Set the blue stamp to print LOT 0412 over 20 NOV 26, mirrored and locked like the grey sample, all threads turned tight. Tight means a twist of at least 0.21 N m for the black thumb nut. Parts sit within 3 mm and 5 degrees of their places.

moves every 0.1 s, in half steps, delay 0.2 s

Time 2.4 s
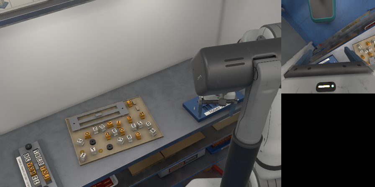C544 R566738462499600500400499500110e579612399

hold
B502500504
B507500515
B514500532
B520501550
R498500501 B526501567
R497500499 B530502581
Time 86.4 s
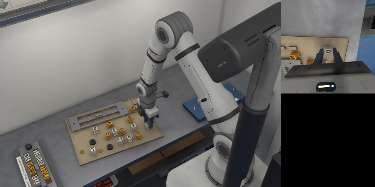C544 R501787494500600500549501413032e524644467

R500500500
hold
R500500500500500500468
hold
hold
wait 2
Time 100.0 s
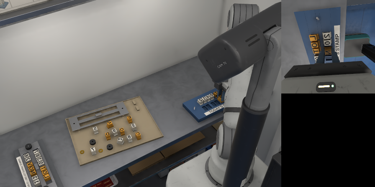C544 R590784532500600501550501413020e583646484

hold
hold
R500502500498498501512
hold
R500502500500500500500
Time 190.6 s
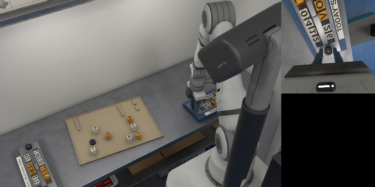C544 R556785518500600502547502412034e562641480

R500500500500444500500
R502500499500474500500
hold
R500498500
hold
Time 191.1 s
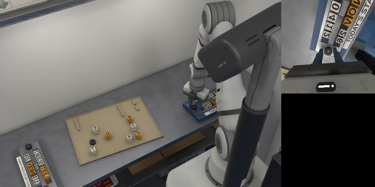C544 R556785518499600502580501440034e562641480

hold
R500500500500500500466
hold
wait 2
R498500501500506500500
R498500501500526500500
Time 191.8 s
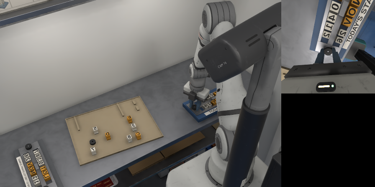C544 R556784518500600501580501440025e562641480

R498500501500552500500
R498500501501578502500
R498500501501594502500
R498500501501602502500
R498500501501604502500
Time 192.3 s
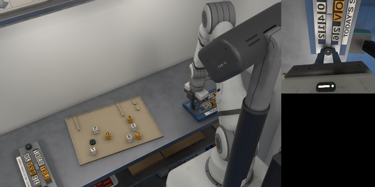C544 R556784518500600501545501411025e562641480

R498500501501604502500
R498500501501604502500
R498500501502604504500
R498500501502602504500
R498500501501602502500
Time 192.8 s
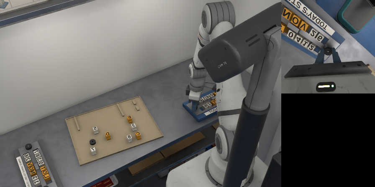C544 R556785518500600501452501412025e562641480

R498500501501604502500
R498500501501604502500
R498500501503602501500
R498498501504602503500
R498498501502604504500
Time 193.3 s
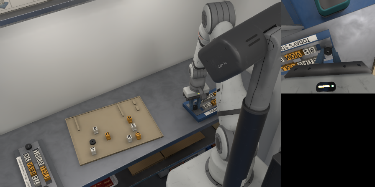C544 R556785518500600501401500490025e562641480

R498498501501604502500
R498498501501604502500
R498498501502604504500
R498498501504602503500
R498498501504602503500
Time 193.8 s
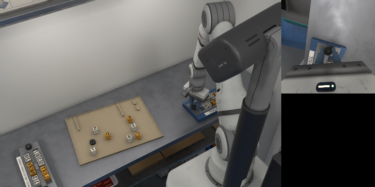C544 R556785518500600501435500576025e562641480

R498498501504604503500
R498498501504604503500
R498498501504604503500
R498498501504604503500
R498498501504600503500
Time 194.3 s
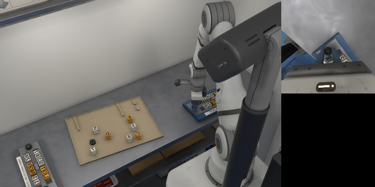C544 R556785518500600501526499596025e562641480

R498498501503586501500
R498498501503566501500
R498498501503536501500
R498498501503512501500
hold
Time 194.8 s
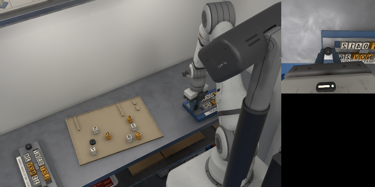C544 R556785518500600501586499551025e562641480

hold
R498498501501500502510
R498498501501500502509
hold
hold
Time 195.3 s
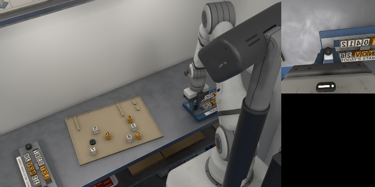C544 R556785518500600501587500549031e562641480

R502500499502484499500
R502500499502458499500
R500500500500430500500
R500500500499408498500
R500500500499394498500
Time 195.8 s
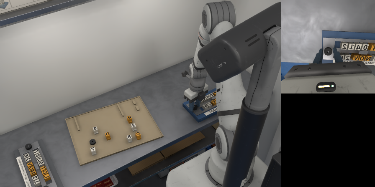C544 R556784518499600502569499572034e562641480

R499500498499390498500
R500498500500390500500
R500498500500390500500
R500500500502390499500
R500500500501388497500
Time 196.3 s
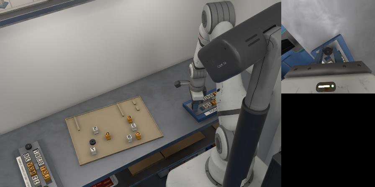C544 R556784518499600502475498597034e562641480

R500500500499388498500
R500500500499390498500
R502500499499390498500
R500498500500390500500
R500498500500390500500
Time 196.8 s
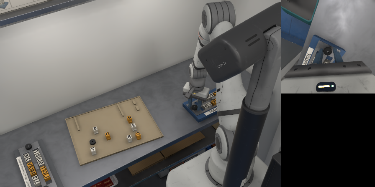C544 R556785518500600502404499527034e562641480

R500500500501390497500
R500500500501390497500
R500500500499390498500
R502500499499390498500
R502500499500390500500
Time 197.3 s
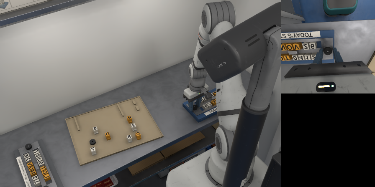C544 R556784518500600502428501431034e562641480

R500500500500388500500
R500500500501388497500
R499500498501390497500
R499498498500390500500
R500498500500390500500
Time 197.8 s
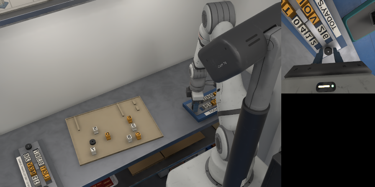C544 R556785518500600502524502403034e562641480

R501500502501390497500
R500500500501400497500
R500500500500418500500
R500500500500444500500
R500500500500474500500
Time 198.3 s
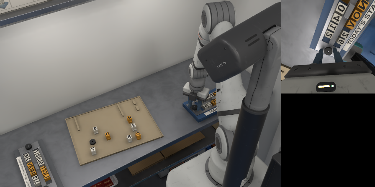C544 R556784518500600502593501462034e562641480

hold
hold
R500498500500502500466
hold
R500500500
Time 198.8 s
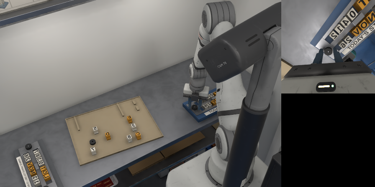C544 R556784518499600502596501473031e562641480

hold
R500500500500504500500
R500500500500528500500
R500500500500556500500
R498500501501582502500
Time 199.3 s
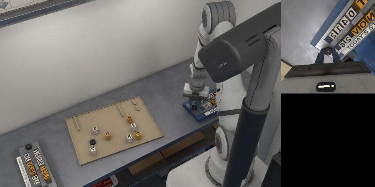C544 R556784518500600502593501464025e562641480

R498500501501600502500
R498500501501608502500
R498500501501610502500
R498500501502610504500
R498500501502612504500
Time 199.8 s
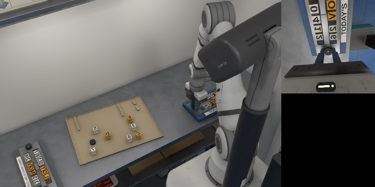C544 R556784518501600501529501404025e561641480

R498500501502612504500
R498500501502610504500
R498500501502610504500
R498500501501610502500
R498500501501612502500
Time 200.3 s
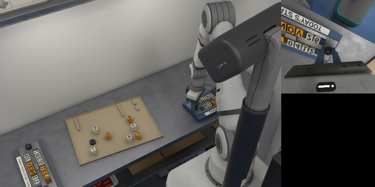C544 R556784518500600501432501426025e562641480

R498500501501612502500
R498500501501610502500
R498500501504610503500
R498500501504610503500
R498500501501610502500
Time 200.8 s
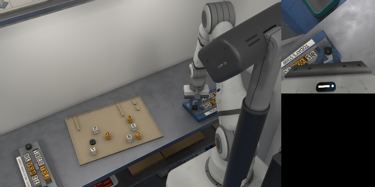C544 R556785518500600501401500511025e562641480

R498500501501612502500
R498500501502612504500
R498498501502610504500
R498498501502610504500
R500498500504610503500
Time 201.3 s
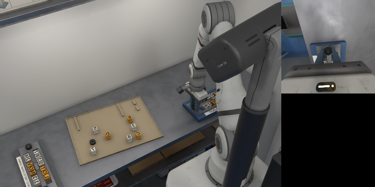C544 R556785518500600501469499595025e561641480

R500498500504612503500
R500498500504612503500
R500498500503606501500
R500498500501592502500
R500498500501572502500
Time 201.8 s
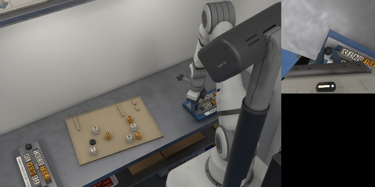C544 R556785518500600501566499575025e562641480

R500498500501540502500
hold
hold
hold
hold
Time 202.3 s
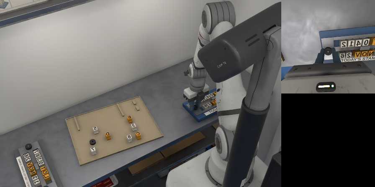C544 R556785518500600501587500549025e562641480

hold
R500496500
hold
hold
R500496500502500499510
R500496500502500499509
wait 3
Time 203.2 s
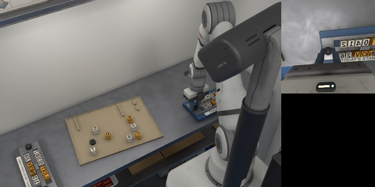C544 R556784518500600501587500549029e562641480

hold
R500500500500486500500
R499500498500458500500
R500500500500430500500
R500500500500408500500
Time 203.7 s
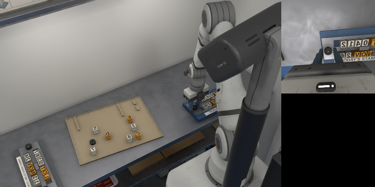C544 R556784518500600502583499556034e562641480

R500500500500394500500
R500500500499390498500
R500500500501390497500
R500500500502390499500
R500498500500390500500
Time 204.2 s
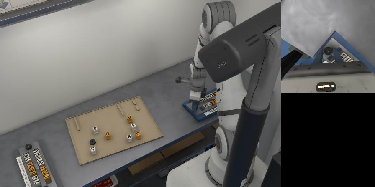C544 R556784518500600501516499599034e562641480

R500498500499390498500
R500500500499390498500
R500500500499390498500
R502500499499390498500
R500500500502388499500
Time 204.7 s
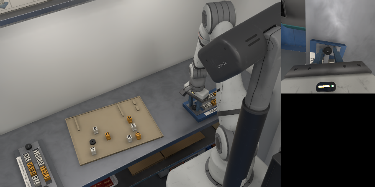C544 R556784518500600502417499555034e562641480

R499500498500388500500
R500498500499390498500
R500498500501390497500
R500500500502390499500
R502500499499390498500
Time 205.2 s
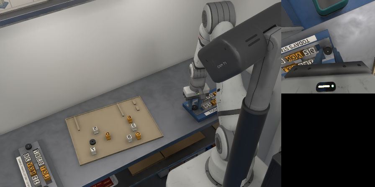C544 R556784518500600502410500456034e562641480

R502500499499390498500
R500500500499390498500
R500500500500390500500
R500500500500388500500
R500500500502390499500
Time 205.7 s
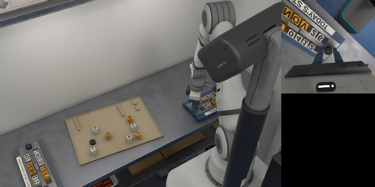C544 R556784518500600501493501400034e562641480

R500498500501390497500
R500498500501390497500
R500500500500400500500
R500500500500416500500
R500500500500444500500
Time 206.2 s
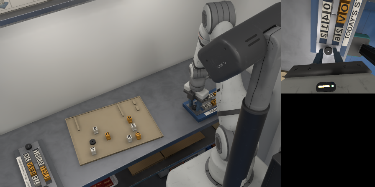C544 R556784518500600502582501442034e562641480

R499500498500476500500
R500500500500494500500
hold
hold
hold
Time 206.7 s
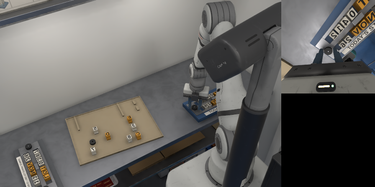C544 R556784518499600502596501473034e562641480

hold
hold
hold
R500500500500500500466
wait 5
R499500498500516500500
